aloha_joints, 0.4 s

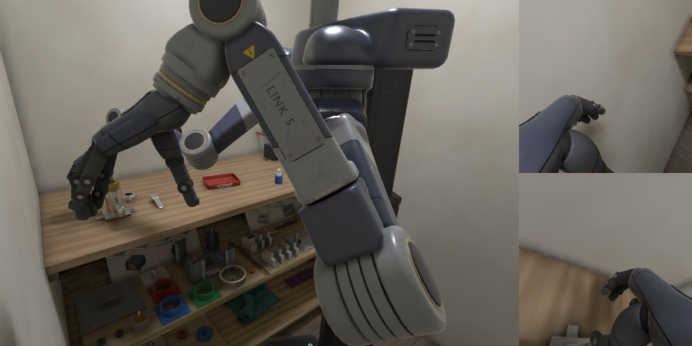R joints -16 61 56 58 -24 -69 -40, 689 -249 121, 1 0 -100, 99 14 1, 54, tips 14 19 124, 24 88 125, 6 87 126, -10 40 66, -21 39 60. L joints -101 -66 141 125 74 -112 23, 364 337 325, 0 0 -100, -100 0 0, 96, tips 15 12 123, 21 -106 124, 4 -106 125, -13 -107 122, -28 -104 102. Torso joints 656. Base. Camera 263 684 480, -12 -94 -33, -99 13 1
[-1.757, -1.159, 2.462, 2.181, 1.295, -1.954, 0.400, 1.00, 0.015, 0.012, 0.123, 0.021, -0.106, 0.124, 0.004, -0.106, 0.125, -0.013, -0.107, 0.122, -0.028, -0.104, 0.102, -0.280, 1.065, 0.985, 1.013, -0.416, -1.207, -0.703, 0.56, 0.014, 0.019, 0.124, 0.024, 0.088, 0.125, 0.006, 0.087, 0.126, -0.010, 0.040, 0.066, -0.021, 0.039, 0.060, 0.656, 0.000, 0.000, 0.000]

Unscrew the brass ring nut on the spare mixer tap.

[-1.761, -1.158, 2.457, 2.176, 1.289, -1.952, 0.398, 1.00, 0.015, 0.012, 0.123, 0.021, -0.106, 0.124, 0.004, -0.106, 0.125, -0.013, -0.107, 0.122, -0.028, -0.104, 0.102, -0.320, 0.979, 1.014, 1.218, -0.383, -1.300, -0.733, 0.75, 0.019, 0.001, 0.124, 0.024, 0.088, 0.125, 0.006, 0.088, 0.126, -0.010, 0.040, 0.065, -0.021, 0.039, 0.060, 0.656, -0.001, 0.000, -0.001]
